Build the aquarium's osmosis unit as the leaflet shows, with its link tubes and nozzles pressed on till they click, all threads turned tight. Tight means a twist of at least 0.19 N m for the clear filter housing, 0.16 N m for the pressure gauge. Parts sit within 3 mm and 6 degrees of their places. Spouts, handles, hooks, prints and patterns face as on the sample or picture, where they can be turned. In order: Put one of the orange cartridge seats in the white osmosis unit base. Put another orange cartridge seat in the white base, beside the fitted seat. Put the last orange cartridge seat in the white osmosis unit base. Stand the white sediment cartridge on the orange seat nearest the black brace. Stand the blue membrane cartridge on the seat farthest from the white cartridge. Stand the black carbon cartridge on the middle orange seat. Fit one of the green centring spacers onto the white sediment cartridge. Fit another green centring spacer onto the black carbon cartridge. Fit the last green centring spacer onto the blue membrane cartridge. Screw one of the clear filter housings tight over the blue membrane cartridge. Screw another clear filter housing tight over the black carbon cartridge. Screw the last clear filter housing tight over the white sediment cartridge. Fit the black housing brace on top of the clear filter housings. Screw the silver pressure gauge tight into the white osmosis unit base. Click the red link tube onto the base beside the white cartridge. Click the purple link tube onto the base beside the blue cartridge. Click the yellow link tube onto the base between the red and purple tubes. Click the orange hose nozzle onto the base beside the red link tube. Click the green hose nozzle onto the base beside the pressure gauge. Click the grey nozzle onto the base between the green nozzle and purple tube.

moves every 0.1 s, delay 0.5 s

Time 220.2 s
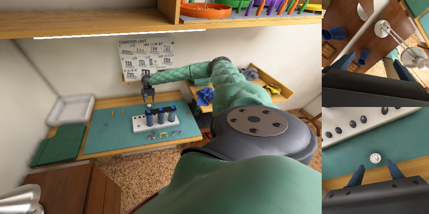C547 R473691442500600500401500487064e580583398 L339586219501600500573500568110e362520094 E457546

R500507499500501500500
R500516499
R500522498500501501500
R501522499
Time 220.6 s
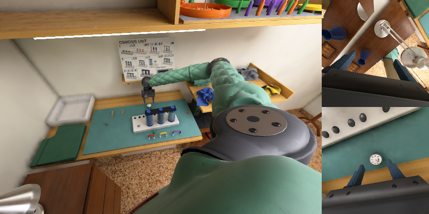C546 R473692443500600500401500486064e579584398 L339586219501600500573500568110e362520095 E457546

R501516500
R501510499
R501505499
R501502499
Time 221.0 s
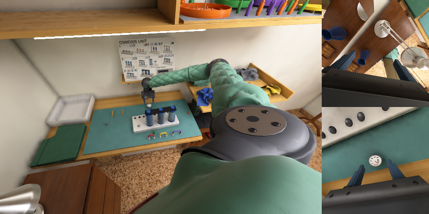C546 R473697442500600500401500487064e578587398 L339586219501600500573500568110e362520095 E457546

hold
R501499500500500500471
hold
hold
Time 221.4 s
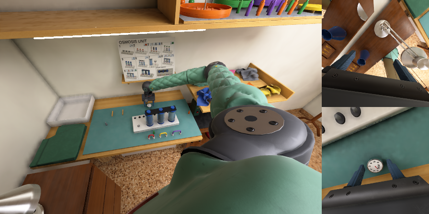C547 R473703442500600500401500488064e576590397 L339586219501600500573500568110e362520094 E457546

hold
hold
hold
R501489499501500500490
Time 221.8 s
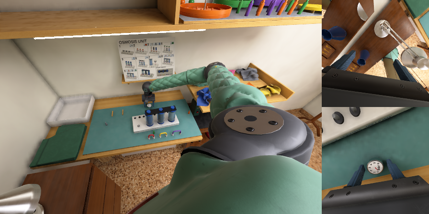C546 R473704442500600500401500488049e576590397 L339586219501600500573500568110e362520094 E457546

R500478497e500490503
R497465490500502500500
R494457481499505500500
R491458471499513500500
R487466463500522500500
